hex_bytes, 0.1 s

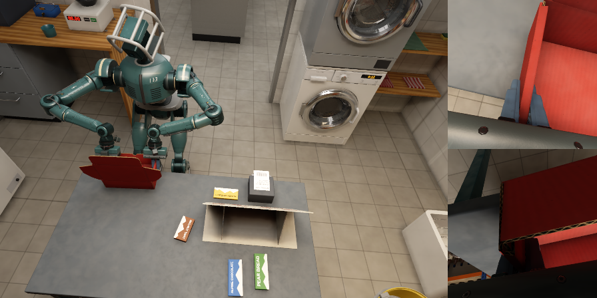R -531 1158 819, -1 88 -47, 100 -1 -4, 9. L -296 1155 818, -1 88 -48, -100 0 2, 9. Base. Camera 1194, 3 76 64, 100 -4 0

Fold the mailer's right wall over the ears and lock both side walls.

7708008547FC8007F6EE88A680A8597FB7F9811EEB800800800
